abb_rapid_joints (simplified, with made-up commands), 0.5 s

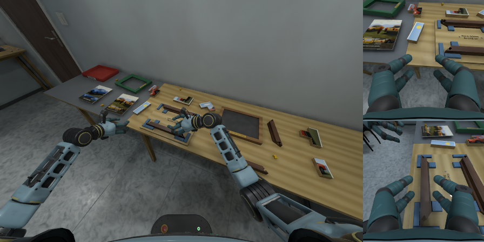R joints 23 5 -24 90 51 -65 47, 550 43 96, 34 77 -54, 91 -41 0, 39, tips 19 -28 131, 19 27 131, -19 27 131, -19 -27 131. L joints -3 48 -1 107 56 -42 80, 562 325 91, 78 -29 -56, -35 -94 0, 43, tips 19 30 131, 19 -30 131, -19 -30 131, -19 30 131. Torso joints 694. Base. Head 0 48. Camera 132 2 592, 67 0 -74, 0 -100 0
T_ROB_R: MoveAbsJ [23.1,4.9,-23.9,90.4,51.3,-64.8,47.3], v10, fine, tool0;
T_ROB_R: g_MoveTo 38.7;
T_ROB_R: Set_thumb [18.6,-27.7,131.1];
T_ROB_R: Set_index [18.6,27.2,131.4];
T_ROB_R: Set_middle [-18.6,27.4,131.2];
T_ROB_R: Set_ring [-18.6,-27.3,131.4];
T_ROB_L: MoveAbsJ [-3.3,47.5,-1.3,107.2,56.0,-41.8,80.1], v10, fine, tool0;
T_ROB_L: g_MoveTo 43.5;
T_ROB_L: Set_thumb [18.6,29.9,131.0];
T_ROB_L: Set_index [18.6,-29.7,131.3];
T_ROB_L: Set_middle [-18.6,-29.8,131.3];
T_ROB_L: Set_ring [-18.6,29.8,131.3];
Set_torso [693.8];
Set_base [0.0,0.0,0.0];
Set_head [0.1,47.9];

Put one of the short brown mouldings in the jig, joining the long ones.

T_ROB_R: MoveAbsJ [4.8,23.5,-8.0,112.2,66.2,-73.2,42.5], v300, fine, tool0;
T_ROB_R: g_MoveTo 39.2;
T_ROB_R: Set_thumb [18.6,-27.4,131.0];
T_ROB_R: Set_index [18.6,27.4,131.4];
T_ROB_R: Set_middle [-18.6,27.6,131.2];
T_ROB_R: Set_ring [-18.6,-27.5,131.4];
T_ROB_L: MoveAbsJ [-3.3,47.5,-1.3,107.1,56.0,-41.8,80.1], v10, fine, tool0;
T_ROB_L: g_MoveTo 43.9;
T_ROB_L: Set_thumb [18.6,29.9,131.4];
T_ROB_L: Set_index [18.6,-30.9,131.5];
T_ROB_L: Set_middle [-18.6,-30.9,131.5];
T_ROB_L: Set_ring [-18.6,30.9,131.5];
Set_base [0.1,0.0,0.0];
Set_head [0.2,48.0];
